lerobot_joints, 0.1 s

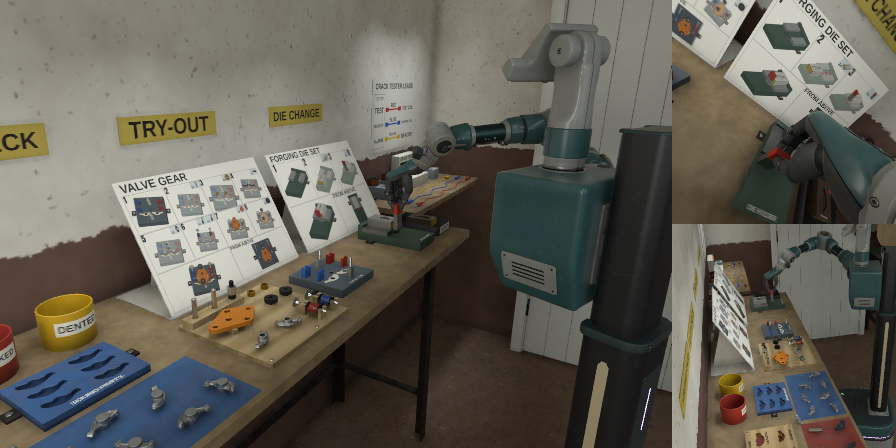R joints 117 49 -111 110 -101 55 -132, 564 -102 976, 3 0 -100, 94 34 3, 7, tips 15 36 124, 21 58 125, 3 58 125, -13 52 122, -27 54 109. Torso joints 594. Base. Camera -369 838 1317, 76 -58 -29, -61 -79 0
{"j1.pos": 117.3, "j2.pos": 48.5, "j3.pos": -111.1, "j4.pos": 110.2, "j5.pos": -101.4, "j6.pos": 55.4, "j7.pos": -132.0, "grip.pos": 7, "thumb_x.pos": 14.9, "thumb_y.pos": 35.9, "thumb_z.pos": 123.8, "index_x.pos": 20.5, "index_y.pos": 58.0, "index_z.pos": 125.4, "middle_x.pos": 3.5, "middle_y.pos": 57.8, "middle_z.pos": 125.1, "ring_x.pos": -12.6, "ring_y.pos": 51.7, "ring_z.pos": 121.8, "little_x.pos": -27.1, "little_y.pos": 53.7, "little_z.pos": 109.1, "t1.pos": 593.6, "forward.pos": 0.0, "left.pos": 0.0, "turn_left.pos": 0.0}

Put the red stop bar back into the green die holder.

{"j1.pos": 115.4, "j2.pos": 50.3, "j3.pos": -110.9, "j4.pos": 104.3, "j5.pos": -98.2, "j6.pos": 53.4, "j7.pos": -141.1, "grip.pos": 0, "thumb_x.pos": 16.8, "thumb_y.pos": 51.3, "thumb_z.pos": 118.3, "index_x.pos": 20.1, "index_y.pos": 47.9, "index_z.pos": 121.6, "middle_x.pos": 3.9, "middle_y.pos": 52.2, "middle_z.pos": 122.5, "ring_x.pos": -12.6, "ring_y.pos": 52.5, "ring_z.pos": 121.8, "little_x.pos": -27.3, "little_y.pos": 54.4, "little_z.pos": 109.1, "t1.pos": 593.7, "forward.pos": 0.0, "left.pos": 0.1, "turn_left.pos": 0.0}
